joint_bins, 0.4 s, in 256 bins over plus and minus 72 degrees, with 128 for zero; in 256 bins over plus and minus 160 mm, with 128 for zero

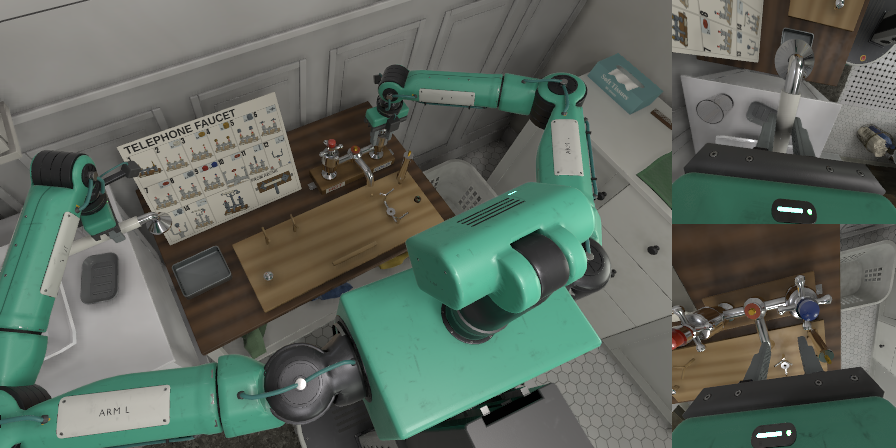R joints 93 36 -106 87 -87 75 45, 654 -209 185, 0 0 -100, 9 -100 0, 41. L joints 102 79 -92 105 -86 99 -57, 506 498 343, 0 0 -100, -99 -13 0, 23. Torso joints 738. Base. Camera -6 270 1141, 41 -23 -88, -38 -92 7

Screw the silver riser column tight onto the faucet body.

130 140 128 139 127 129 54 94 128 128 128 128 128 129 128 0 125 128 128 128
